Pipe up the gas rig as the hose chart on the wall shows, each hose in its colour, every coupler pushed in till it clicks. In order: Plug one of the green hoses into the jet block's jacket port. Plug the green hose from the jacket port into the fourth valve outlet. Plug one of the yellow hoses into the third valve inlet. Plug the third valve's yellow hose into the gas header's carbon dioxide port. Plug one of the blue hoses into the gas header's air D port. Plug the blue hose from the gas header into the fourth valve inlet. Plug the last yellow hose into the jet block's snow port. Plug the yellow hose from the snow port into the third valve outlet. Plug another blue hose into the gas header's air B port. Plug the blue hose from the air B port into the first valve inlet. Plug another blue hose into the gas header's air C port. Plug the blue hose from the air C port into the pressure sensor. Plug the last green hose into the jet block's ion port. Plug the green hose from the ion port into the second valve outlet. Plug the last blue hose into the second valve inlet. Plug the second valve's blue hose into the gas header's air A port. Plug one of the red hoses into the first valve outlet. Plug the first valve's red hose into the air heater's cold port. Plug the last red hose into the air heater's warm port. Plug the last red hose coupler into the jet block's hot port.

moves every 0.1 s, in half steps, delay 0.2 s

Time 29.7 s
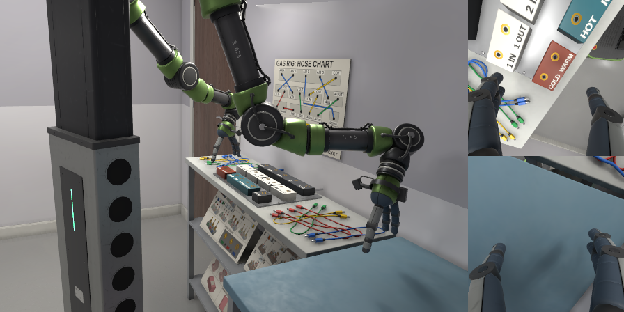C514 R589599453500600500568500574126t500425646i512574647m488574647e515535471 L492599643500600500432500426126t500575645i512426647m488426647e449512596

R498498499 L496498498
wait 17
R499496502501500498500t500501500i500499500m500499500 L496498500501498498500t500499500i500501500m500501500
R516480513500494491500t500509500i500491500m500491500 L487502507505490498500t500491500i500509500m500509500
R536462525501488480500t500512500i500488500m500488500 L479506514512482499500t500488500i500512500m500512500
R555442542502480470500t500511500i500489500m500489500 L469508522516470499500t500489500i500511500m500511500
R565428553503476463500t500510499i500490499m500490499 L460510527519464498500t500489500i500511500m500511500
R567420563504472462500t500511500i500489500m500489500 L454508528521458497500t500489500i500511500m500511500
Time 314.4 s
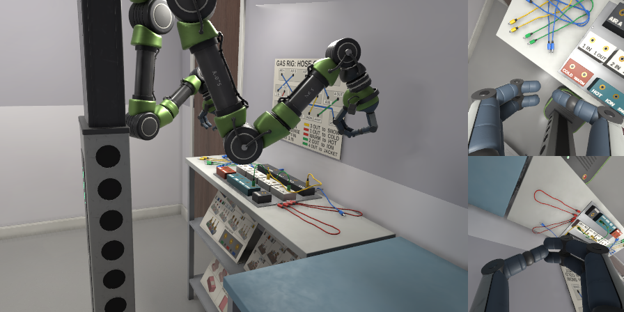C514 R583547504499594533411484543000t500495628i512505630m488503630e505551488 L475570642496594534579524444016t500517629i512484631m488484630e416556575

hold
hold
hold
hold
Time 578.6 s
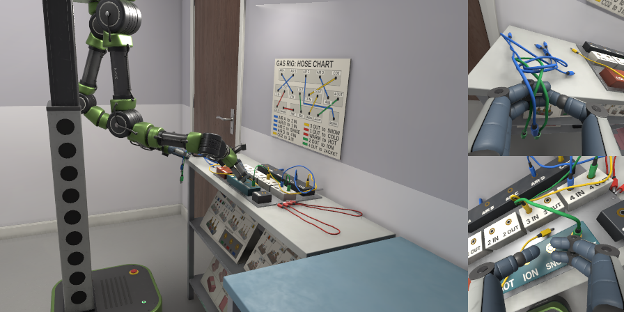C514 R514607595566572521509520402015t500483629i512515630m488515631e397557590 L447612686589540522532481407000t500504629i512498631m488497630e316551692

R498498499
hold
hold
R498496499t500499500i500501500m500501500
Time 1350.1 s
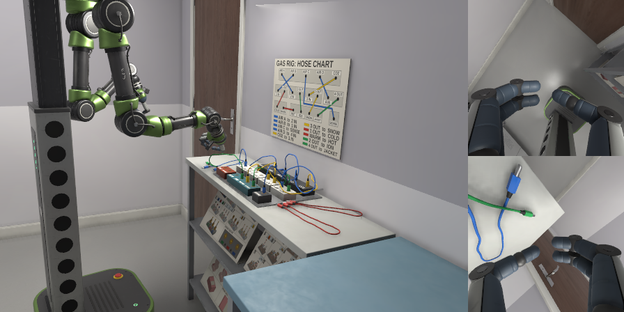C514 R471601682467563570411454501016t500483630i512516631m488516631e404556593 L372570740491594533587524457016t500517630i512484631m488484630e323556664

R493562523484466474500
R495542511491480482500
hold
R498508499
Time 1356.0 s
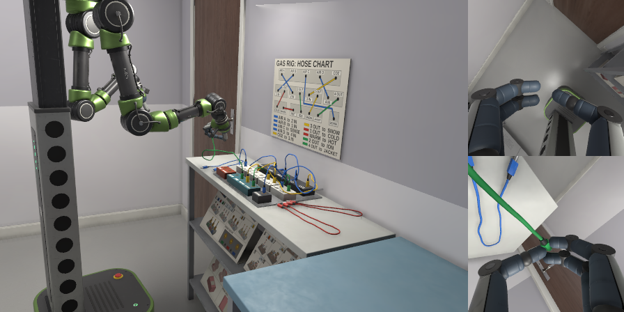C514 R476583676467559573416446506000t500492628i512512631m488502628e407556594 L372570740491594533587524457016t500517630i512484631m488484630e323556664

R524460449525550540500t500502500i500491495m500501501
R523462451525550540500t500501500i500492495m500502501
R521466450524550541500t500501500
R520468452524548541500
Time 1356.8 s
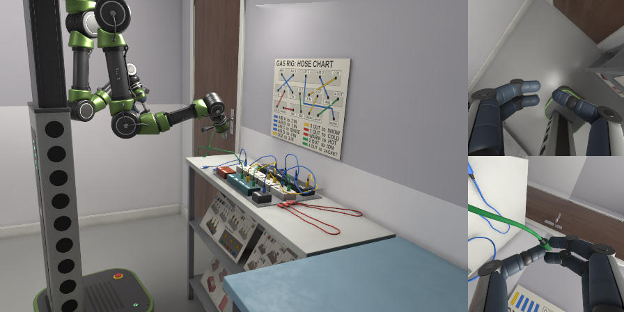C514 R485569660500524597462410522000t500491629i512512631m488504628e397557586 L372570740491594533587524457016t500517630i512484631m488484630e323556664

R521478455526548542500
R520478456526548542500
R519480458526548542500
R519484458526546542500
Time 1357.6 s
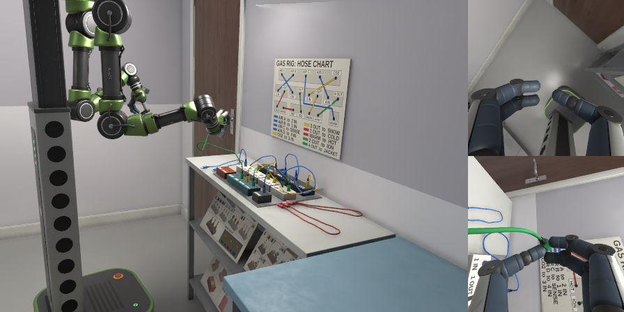C514 R493563646545508589517401500000t500491629i512512631m488504628e387557584 L372570740491594533587524457016t500517630i512484631m488484630e323556664

R522494462527544543500
R522496462528544546500
R524498463528544546500
R523500464528542546500
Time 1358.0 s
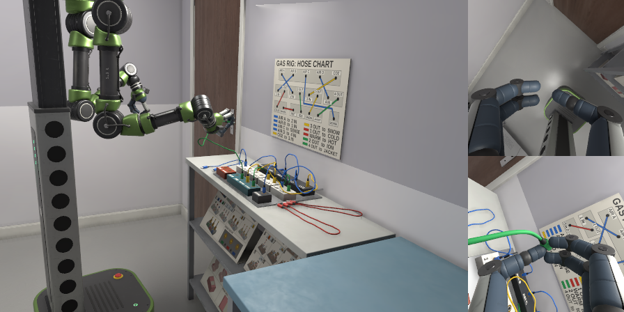C514 R497562639565509576538410478000t500491629i512512631m488504628e384557583 L372570740491594533587524457016t500517630i512484631m488484630e323556664

R524504465528542546500
R524508465528540546500
R526512466530540547500
R527516464531540545500
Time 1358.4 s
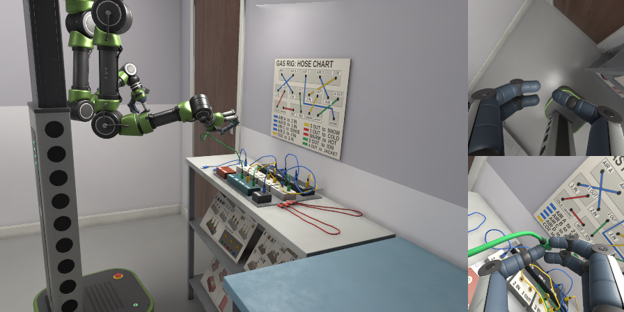C514 R502563634578517561551428454000t500491629i512512631m488504628e384557583 L372570740491594533587524457016t500517630i512484631m488484630e323556664

R528518467533540546500
R528520467532540548500
R528522467532538548500
R531524466532536548500
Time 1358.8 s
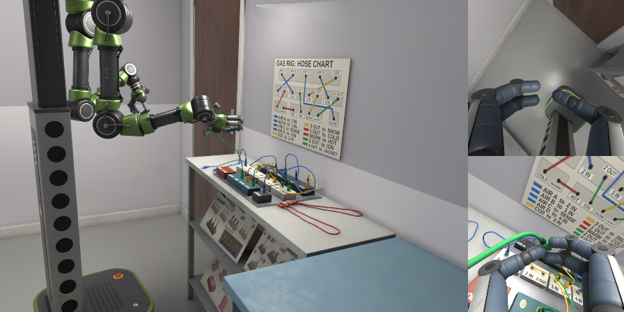C514 R506565628584527548555449434000t500491629i512512631m488504628e385557584 L372570740491594533587524457016t500517630i512484631m488484630e323556664

R531530466532536548500
R531534466534534549500
R530544464534534549500
R530554464535534547500
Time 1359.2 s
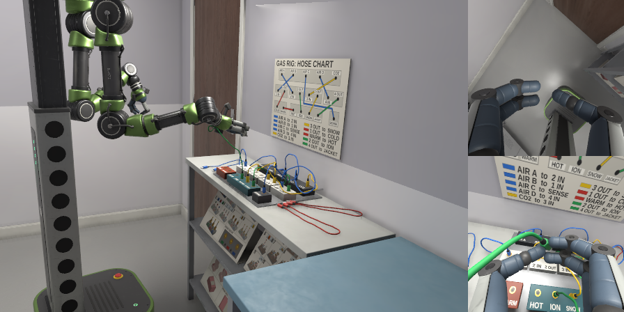C514 R512570623583543536549477416000t500491629i512512631m488504628e389557584 L372570740491594533587524457016t500517630i512484631m488484630e323556664

R530574468531530540500
R524594474527524536500
R523606482523520530500
R518608491519516525500
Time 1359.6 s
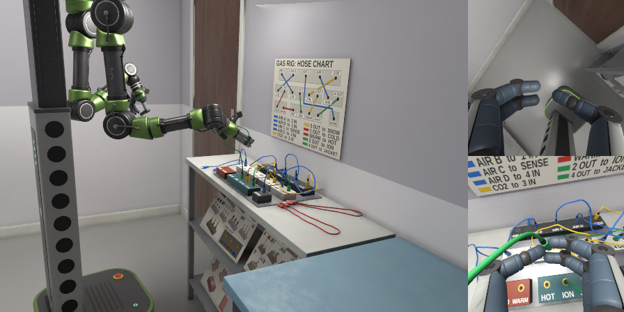C514 R517583617575558531533508406000t500491629i512512631m488504628e395557584 L372570740491594533587524457016t500517630i512484631m488484630e323556664

R515594497515512519500t500504498i500492495
R511574501511510514500t500507496i500492497m500499500
R506544501t500505497i500493497
hold
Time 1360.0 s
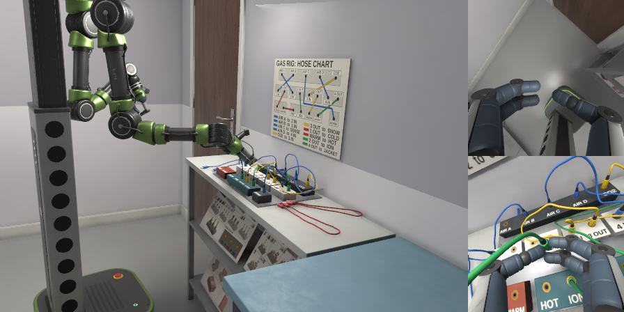C514 R520598616570564532525520405000t500491629i512512631m488504628e399557584 L372570740491594533587524457016t500517630i512484631m488484630e323556664

R498506499
hold
hold
hold
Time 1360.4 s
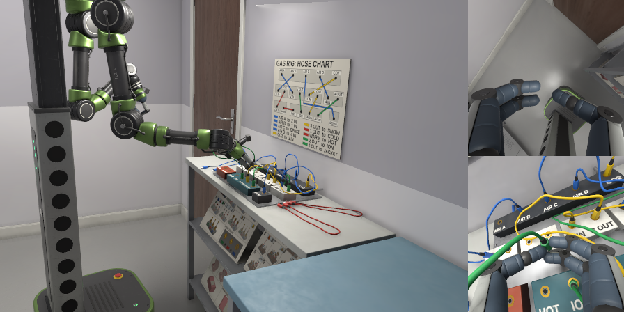C514 R521602616569565531522522405000t500492629i512512632m488503629e401557584 L372570740491594533587524457016t500517630i512484631m488484630e323556664

hold
hold
R503506504
R510514507497500501500
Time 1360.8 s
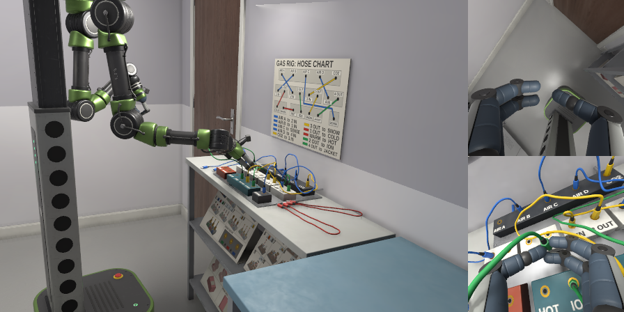C514 R521602616569565531522522405000t500492629i512512632m488503629e401557584 L372570740491594533587524457016t500517630i512484631m488484630e323556664

R513520509496498503500
R515522510495498502500
R514520507
R512516506496500500500
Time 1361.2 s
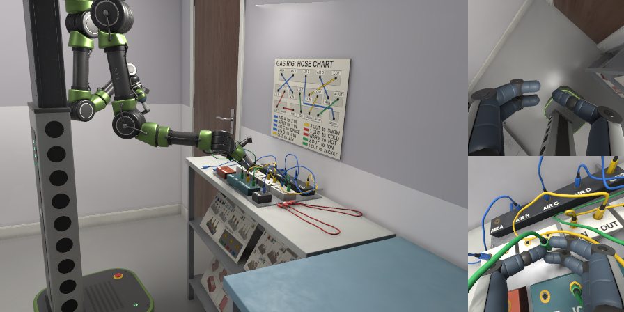C514 R522605617568566531523521405000t500492629i512512632m488503629e403557584 L372570740491594533587524457016t500517630i512484631m488484630e323556664

R514510507497500501500
R520502510
R522500509
R524498510
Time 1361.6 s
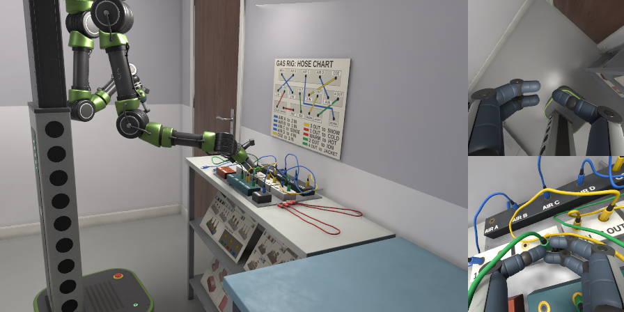C514 R525607619568567529523519404000t500492629i512512632m488503629e407556584 L372570740491594533587524457016t500517630i512484631m488484630e323556664

R522498509
R520498510
hold
R502500501
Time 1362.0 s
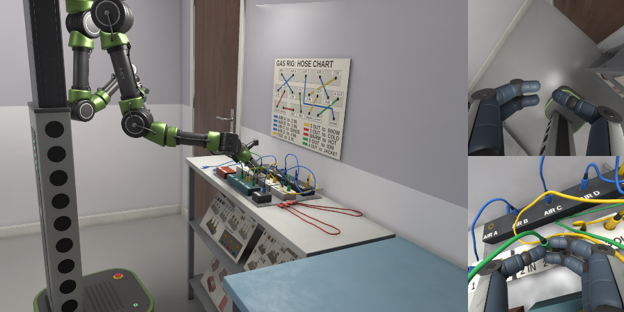C514 R529607620568567529523519404000t500492629i512512632m488503629e411555585 L372570740491594533587524457016t500517630i512484631m488484630e323556664

hold
R496504498
R498506499
R500508500
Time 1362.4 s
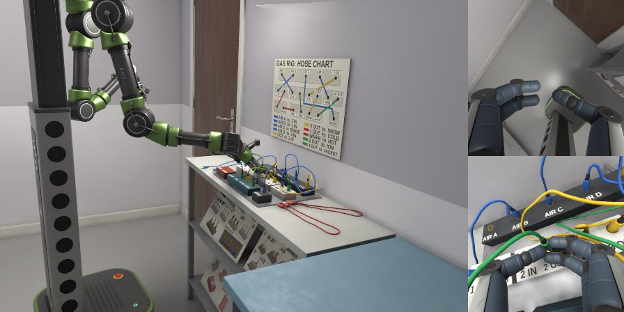C514 R530608620568567529523519404000t500492629i512512632m488503629e412555585 L372570740491594533587524457016t500517630i512484631m488484630e323556664

R498508499498500504500
R496508498495500506500
R495506497493500510500
R495504497490500511500t500505497
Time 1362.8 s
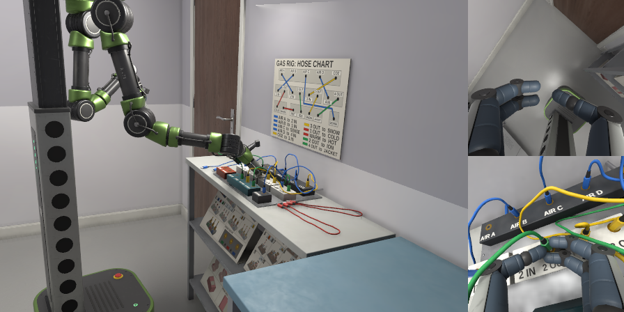C514 R530609620567568529523518404000t500492629i512512632m488503629e412555585 L372570740491594533587524457016t500517630i512484631m488484630e323556664

R495504497493500510500t500504498
hold
Rt500505497i500492496
Rt500506496i500491495m500498499
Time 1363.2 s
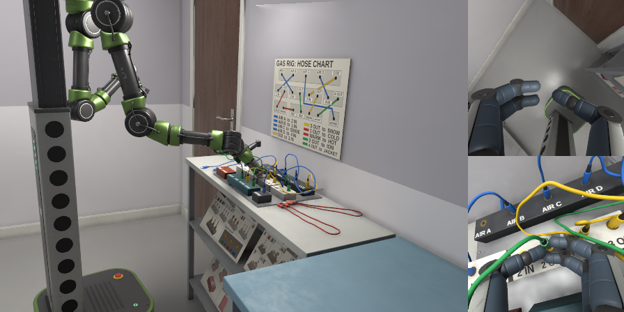C514 R529610620563573526522515404000t500492629i512512632m488503629e413555585 L372570740491594533587524457016t500517630i512484631m488484630e323556664

Rt500507495
Rt500508495i500490495m500497499
R498500499495500506500t500510494i500488494m500496498
R498500499487500516500
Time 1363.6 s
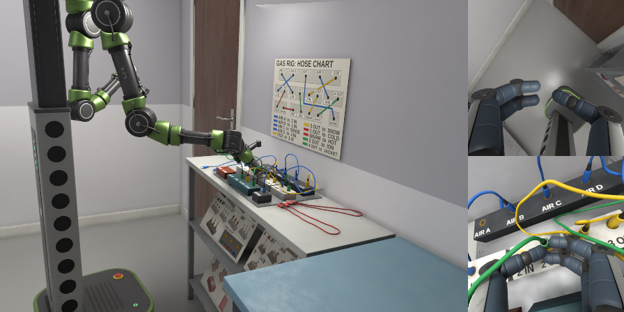C514 R529610620563573526522515404000t500492628i512513632m488502628e413555585 L372570740491594533587524457016t500517630i512484631m488484630e323556664

R498500499484500519500
R499502497487500516500
R497504496
R496506495
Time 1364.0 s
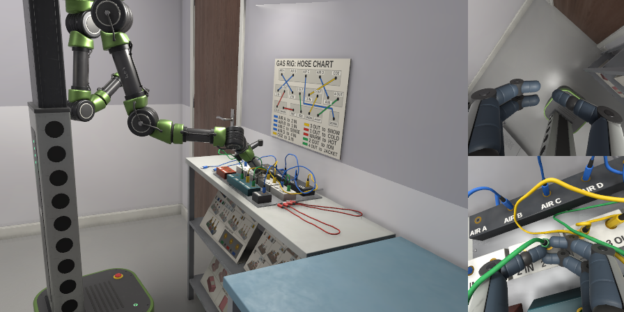C514 R529610620558579521521510403000t500492628i512513632m488501628e415554586 L372570740491594533587524457016t500517630i512484631m488484630e323556664

R495504497
R496504500
R499504502
R502502501
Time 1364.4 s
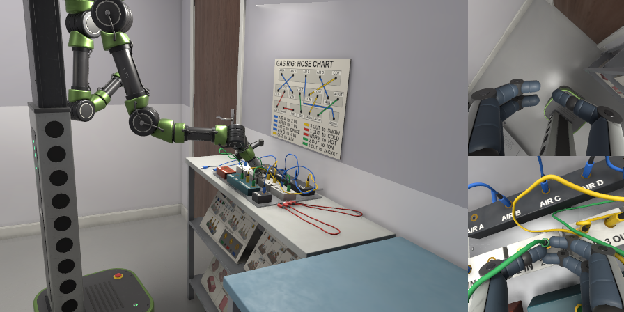C514 R529610620556581519521509403000t500492628i512513632m488501628e416554586 L372570740491594533587524457016t500517630i512484631m488484630e323556664

hold
hold
R499502497
hold
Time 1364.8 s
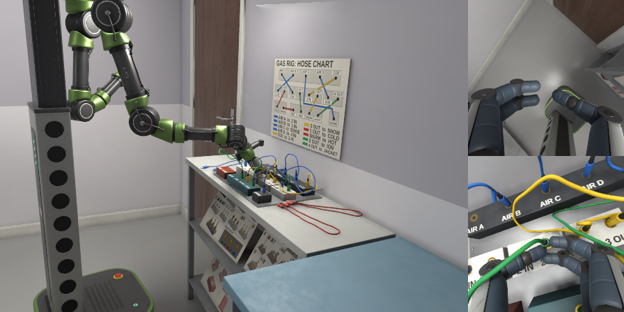C514 R529610620556581519520509403000t500492628i512513632m488501628e416554586 L372570740491594533587524457016t500517630i512484631m488484630e323556664

hold
hold
hold
R500506500t500515489i500483491m500494496
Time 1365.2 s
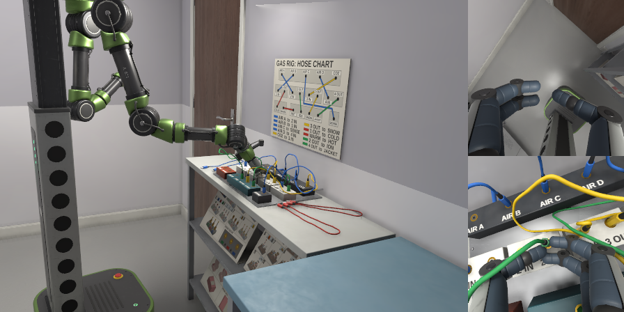C514 R529610620556581519521509403000t500492628i512513632m488501628e416554586 L372570740491594533587524457016t500517630i512484631m488484630e323556664

R500508500t500520483i500479486m500489492
hold
R498508499i500478486
hold
hold
